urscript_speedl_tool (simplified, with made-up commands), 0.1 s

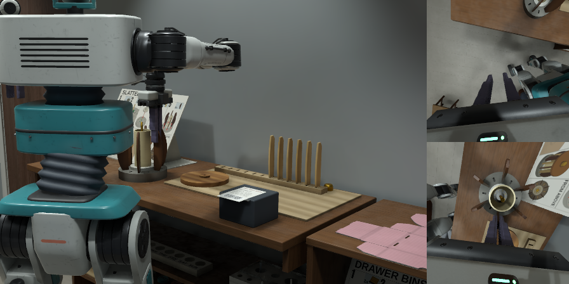R -195 341 1796, 0 100 0, 55 0 83, 5. L -613 174 1658, 0 100 0, 92 0 -39, 30. Base. Camera 482, 0 19 98, 100 0 0

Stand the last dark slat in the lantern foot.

right: speedl(in_tool([0.000, 0.000, 0.000, 0.00, 0.00, 0.00]), a=5)
right: rq_move(215)
left: speedl(in_tool([0.000, 0.000, 0.000, 0.00, 0.00, 0.00]), a=5)
left: rq_move(196)
set_base([0.000, 0.000, 0.00])
